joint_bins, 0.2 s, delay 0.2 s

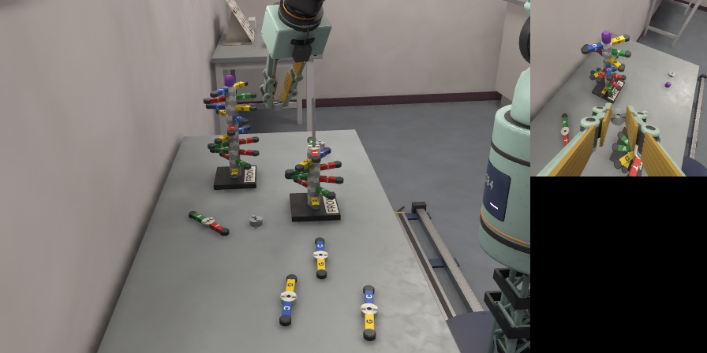R joints -9 25 130 -65 36 -43, 649 -88 296, 20 -51 -84, -94 -33 -2, 29. Torso joints 149. Camera 679 1141 645, 1 -91 -41, -100 1 -4

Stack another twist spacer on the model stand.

121 118 139 127 129 133 29 128
